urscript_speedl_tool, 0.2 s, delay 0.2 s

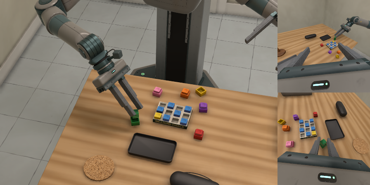R -23 1137 1097, 56 72 -42, -60 0 -80, 30. L 400 961 1180, -76 43 -49, -61 -22 76, 128. Camera 1204, -1 69 72, 100 1 0

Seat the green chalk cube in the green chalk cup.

speedl(in_tool([-0.017, 0.004, 0.017, -0.01, -0.05, -0.01]), a=5) # right
rq_move(204) # right
speedl(in_tool([0.000, 0.000, 0.000, 0.00, 0.00, 0.00]), a=5) # left
rq_move(0) # left
